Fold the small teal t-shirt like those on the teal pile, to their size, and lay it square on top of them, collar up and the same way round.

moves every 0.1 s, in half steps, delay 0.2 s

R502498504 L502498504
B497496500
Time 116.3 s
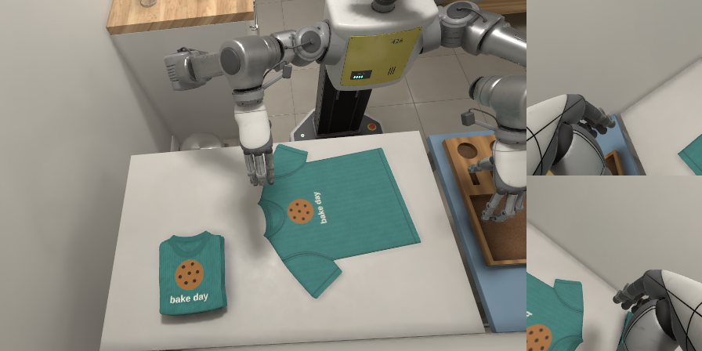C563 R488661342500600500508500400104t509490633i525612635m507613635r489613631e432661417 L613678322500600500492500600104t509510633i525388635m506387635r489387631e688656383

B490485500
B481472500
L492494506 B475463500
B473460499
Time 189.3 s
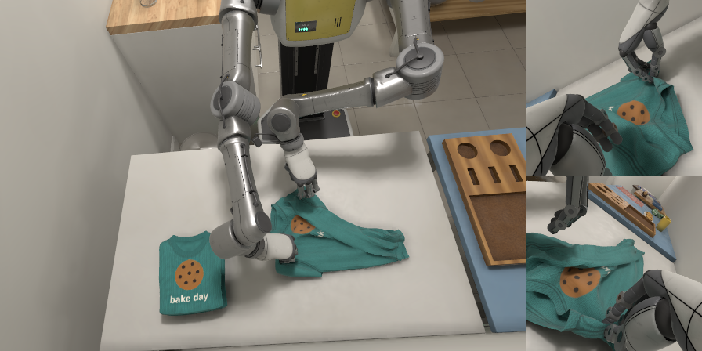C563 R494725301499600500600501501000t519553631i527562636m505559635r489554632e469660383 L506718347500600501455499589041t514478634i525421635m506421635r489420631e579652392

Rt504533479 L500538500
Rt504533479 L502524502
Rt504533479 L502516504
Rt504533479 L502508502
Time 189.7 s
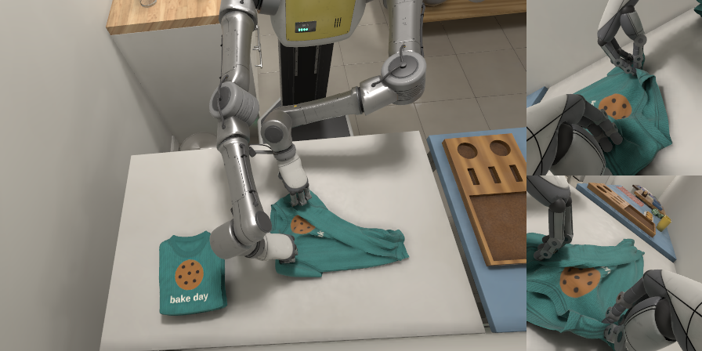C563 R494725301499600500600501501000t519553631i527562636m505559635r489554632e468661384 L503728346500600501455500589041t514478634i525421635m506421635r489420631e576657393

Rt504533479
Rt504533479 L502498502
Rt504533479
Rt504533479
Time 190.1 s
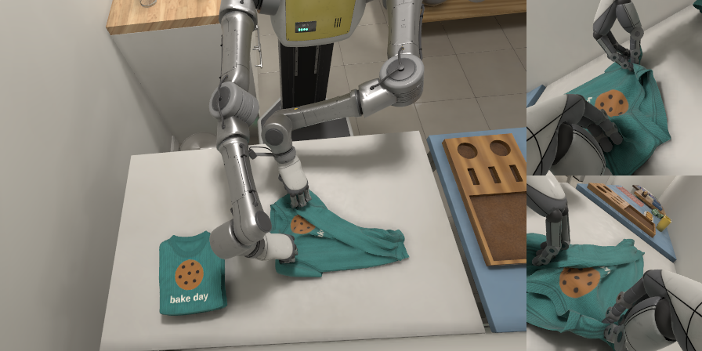C563 R494725301499600500600501501000t519553631i527562636m505559635r489554632e468661384 L503729346500600500455500589041t514478634i525421635m506421635r489420631e576657393

Rt504533479
Rt504533479
Rt504533479 L504498502
Rt504533479
Rt504533479
Rt504533479
Rt504533479
Rt504533479
Rt504533479 L502500502
Rt504533479 L502502502
Rt504533479
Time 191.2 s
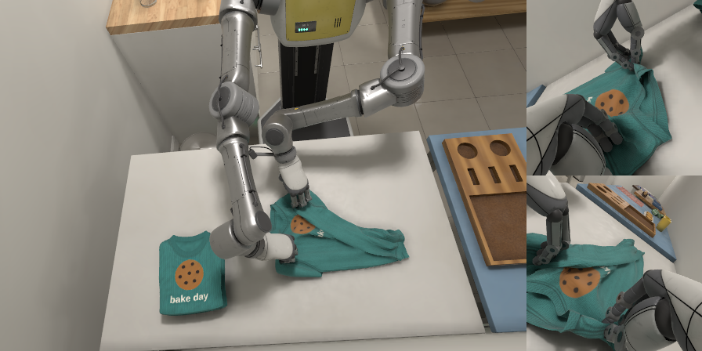C563 R494725301499600500600501501000t519553631i527562636m505559635r489554632e468661384 L504730346500600500455500589041t514478634i525421635m506421635r489420631e577658393

Rt504533479 L502500504
Rt504533479 L502500504
Rt504533479 L502500502
Rt504533479 L502500502
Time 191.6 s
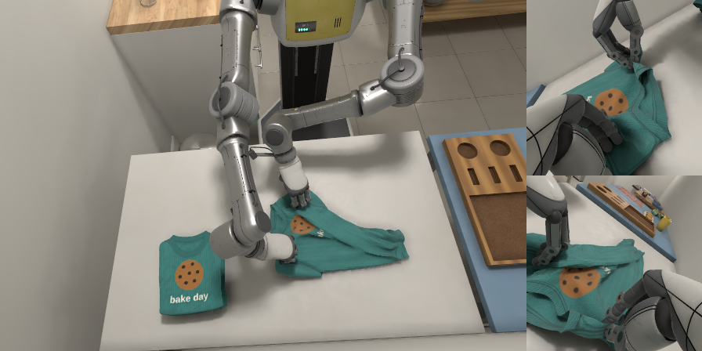C563 R494725301499600500600501501000t519553631i527562636m505559635r489554632e468661384 L504730347500600500455500589041t514478634i525421635m506421635r489420631e577658393

Rt504533479 L502500502
Rt504533479 L502500502
Rt504533479 L502500502
Rt504533479 L502500502
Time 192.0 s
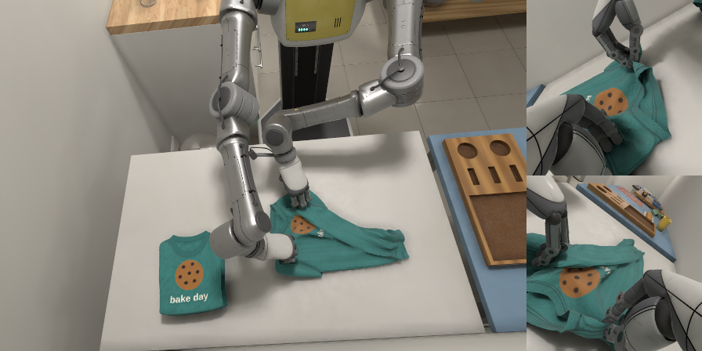C563 R494725301499600500600501501000t519553631i527562636m505559635r489554632e468661384 L504731346500600500455500589041t514478634i525421635m506421635r489420631e576658393

Rt504533479 L502500502t500498500i499502500m500503500r500503500
Rt504533479 Lt500496500m500501500r500505500
Rt504533479 Lt501483497i499509499m500505499r500505500
Rt504533479 Lt500499500i500501500m500501500r500499500
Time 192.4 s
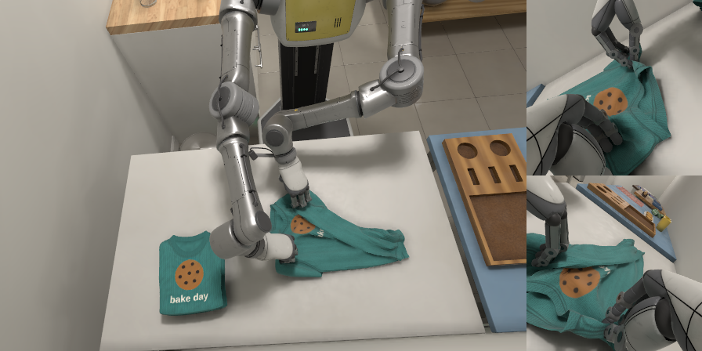C563 R494725301499600500600501501000t519553631i527562636m505559635r489554632e468661384 L504731346500600500455500589038t514476634i525422635m506422635r489423631e576659393

Rt504533479 L500500502t500497500i500502500m500503500r500501500
Rt504533479 Lt500495499i500504499m500504499r500504500
Rt504533479 Lt500495499i500503499m500503499r500505500
Rt504533479 Lt500499500i500501500m500502500r500504500
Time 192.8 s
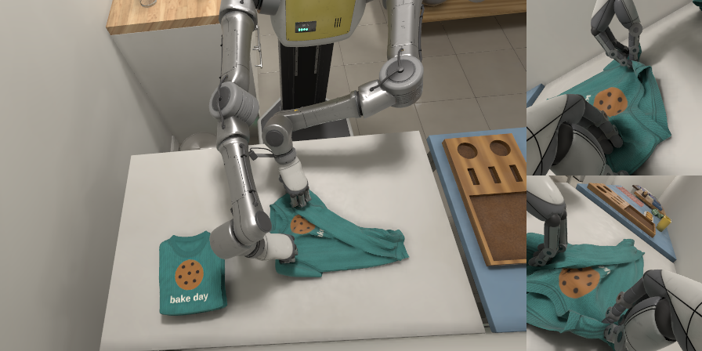C563 R494725301499600500600501501000t519553631i527562636m505559635r489554632e468661384 L504731346500600500455500589026t516468633i524427635m506426635r489426631e576659393

Rt504533479 L502500502t499502501r500503500
Rt504533479 Lt499503501i500499501m500500501
Rt504533479 L502500502r500502500
Rt504533479 L502502502m500501500
Rt504533479
Rt504533479 Lt500501500r500501500
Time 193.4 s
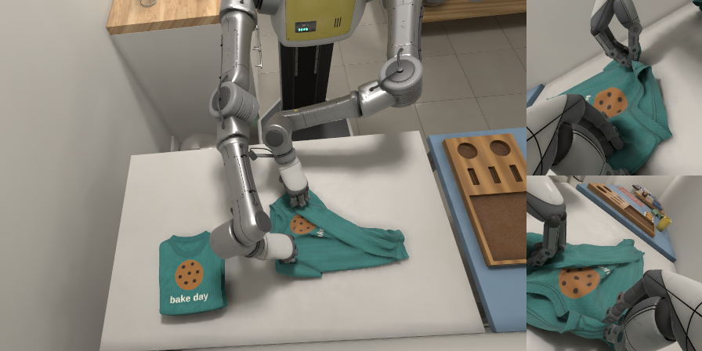C563 R494725301499600500600501501000t519553631i527562636m505559635r489554632e468661384 L504731346500600500455500589025t515470634i524429635m506428635r489432631e576659393

Rt504533479
Rt504533479 L502502504t500502501m500499501r500498500
Rt504533479 Lt500500501i501500501m500501501r500496500
Rt504533479 Lt500493499i500503500m500501500r500500501
Rt504533479 Lt502482495i499509498m500505499r500503500
Rt504533479 Lt502482494i499510497m500506498r500504500
Rt504533479 Lt501482493i499511497m500507498r500503500
R501496510t504533479 L502502502t500488496m500505499r500502500
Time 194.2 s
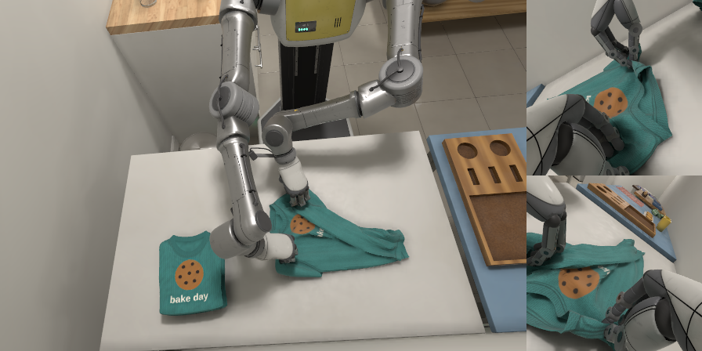C563 R494725301499600500600501501000t519553631i527562636m505559635r489554632e468661384 L504731346500600500455500589015t517462633i524432635m506430635r489431632e576659393

Rt504533479 Lt499495499r500502500
Rt504533479 L502502502t498500501i500502500r500503500
Rt504533479 Lt498504502i500501500m500500501r500503500
Rt504533479 Lt498506503i500499501r500503500
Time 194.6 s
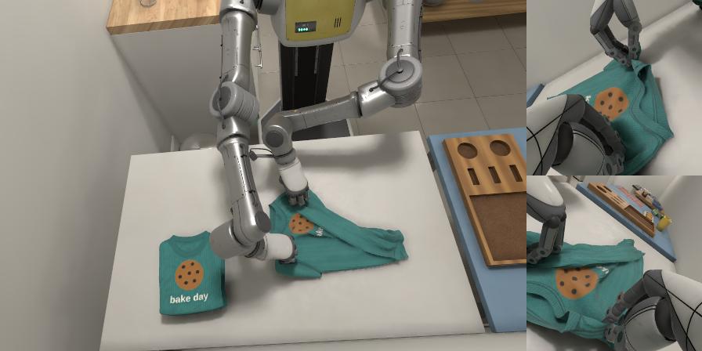C563 R494725301499600500600501501000t519553631i527562636m505559635r489554632e468661384 L504732346500600500455500589000t519449629i524439633m506436633r489435631e576659393

Rt504533479 L502504502t498505502
Rt504533479 Lt498504502m500499501r500502500
Rt504533479 Lt499496499i500501500m500501501
Rt504533479 Lt501486494i499507498m500504499
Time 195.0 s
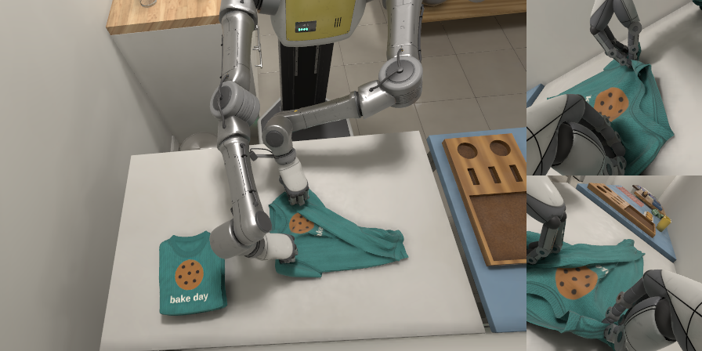C563 R494724301499600500600501501000t519553631i527562636m505559635r489554632e469661383 L504732346500600500455500589000t518455632i524440633m506437633r489439631e576659393

Rt504533479 L502504504t501481491i499510496m500506498r500501500
Rt504533479 L502502504t501486494i499508497m500504499r500501500
Rt504533479 Lt502478489i498514494m500506498
Rt504533479 Lt503473484i498519491m500507497r500501500
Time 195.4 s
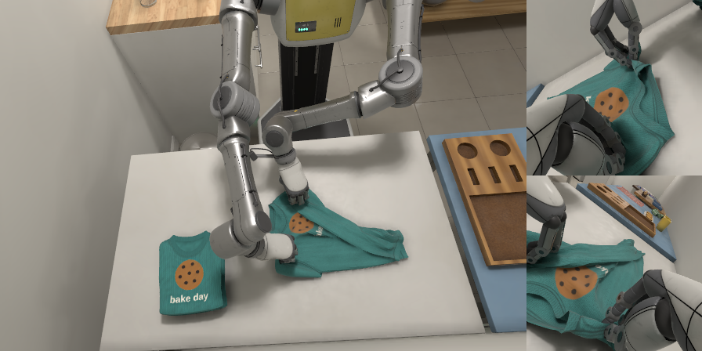C563 R494725301499600500600501501000t519553631i527562636m505559635r489554632e469661383 L504732346500600500455500589000t519450630i524440633m506442632r489440631e576659393

Rt504533479 Lt503472483i497520491m499507497r500502500
Rt504533479 L502504502t503472483i497521491
Rt504533479 Lt503475484m500505498r500502500
Rt504533479 Lt502479487r500502500
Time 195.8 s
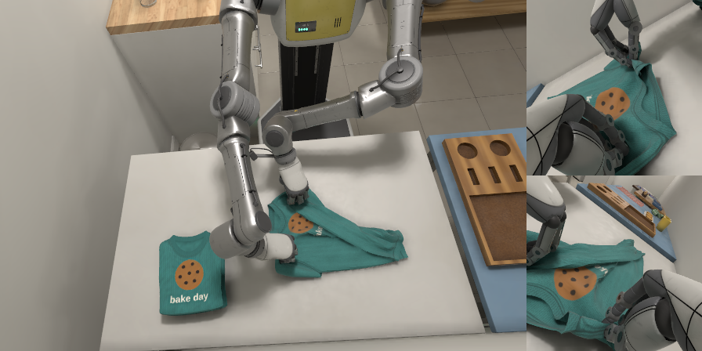C563 R494725301499600500600501501000t519553631i527562636m505559635r489554632e469661383 L504732346500600500455500589000t521440626i529443633m505448630r489442631e576659393

Rt504533479 L502500502500500500500t497515508i499501501m501493506r500503500
Rt504533479 Lt497512508i502505500m500496506r500505500
Rt504533479 L504502500t498510506i502507499m500498504r500505500
Rt504533479 Lt499504503i500508499m500502501
